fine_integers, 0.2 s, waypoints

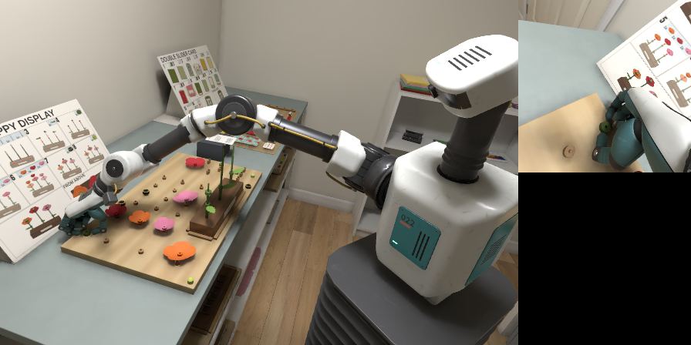R 634 -537 17, 0 0 -100, 95 -31 0, 14, tips 17 27 107, 17 67 107, 7 44 74, -10 41 66, -21 39 59. Base. Camera 653 218 618, -51 -71 -49, -84 53 11
63400,-53711,1653,-25356,-18482,-7,1371,1690,2685,10658,1740,6717,10719,652,4395,7386,-977,4069,6597,-2108,3915,5933,0,0,0

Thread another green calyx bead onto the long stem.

63387,-53711,1494,-25339,-18477,19,676,1689,3179,10658,1790,6238,10825,652,4399,7382,-992,4041,6543,-2093,3960,5911,11,6,-1
